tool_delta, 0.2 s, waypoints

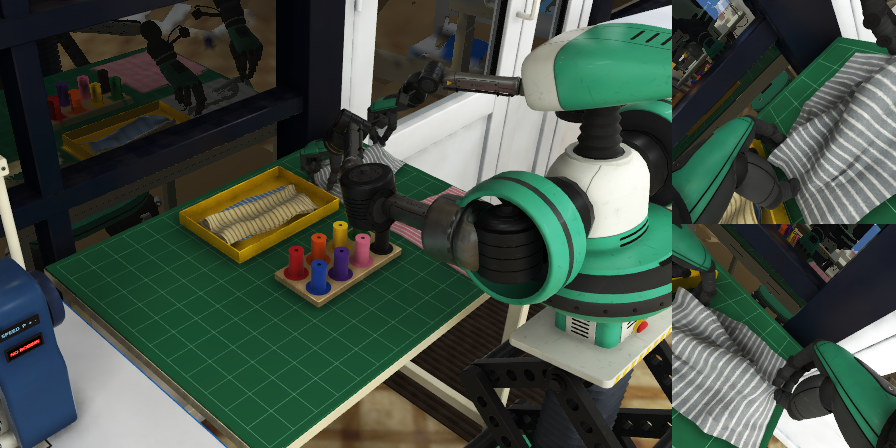R 143 903 1680, -3 100 2, -84 -4 54, 0, tips 14 41 123, 23 53 125, 6 53 124, -10 43 56, -22 42 51. L 6 940 1543, -2 100 2, 62 2 -78, 35, tips 15 -22 124, 24 -72 125, 6 -72 125, -10 -40 65, -21 -39 59. Base. Camera 1764, 2 57 82, 100 -4 0

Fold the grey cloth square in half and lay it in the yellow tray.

R500500500t503517493i499492497m500492496r500500500l500500500 L501505500500500500501t500500500i500500500m500500500r500500501l500500500 B500500500
